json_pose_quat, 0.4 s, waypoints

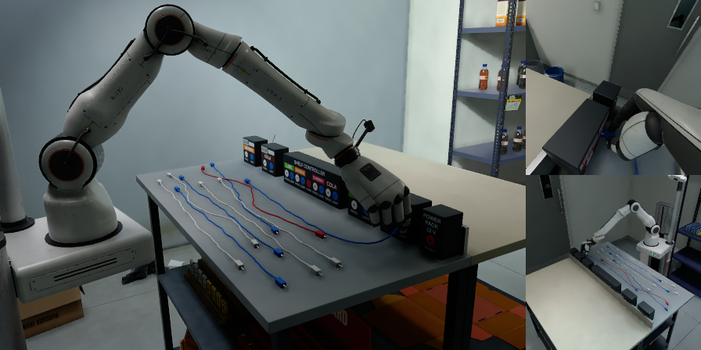R 666 -419 50, 38 -2 -92, -13 -99 -4, 0, tips 17 54 175, 23 82 178, 9 64 89, -15 61 79, -32 59 72. Base. Camera -205 -1062 492, 57 77 -28, 80 -61 -4
{"arm": {"position": [0.666, -0.419, 0.050], "rotation": [0.005, -0.979, 0.067, -0.194], "gripper": 0.000, "thumb": [0.017, 0.054, 0.175], "index": [0.023, 0.082, 0.178], "middle": [0.009, 0.064, 0.089], "ring": [-0.015, 0.061, 0.079], "little": [-0.032, 0.059, 0.072]}, "base": [0.000, 0.000, 0.000]}

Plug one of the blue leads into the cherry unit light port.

{"arm": {"position": [0.647, -0.412, 0.054], "rotation": [0.006, -0.978, 0.066, -0.196], "thumb": [0.023, 0.070, 0.170], "index": [0.026, 0.062, 0.171], "ring": [-0.014, 0.061, 0.080], "little": [-0.031, 0.059, 0.073]}, "base": [0.000, 0.000, 0.001]}
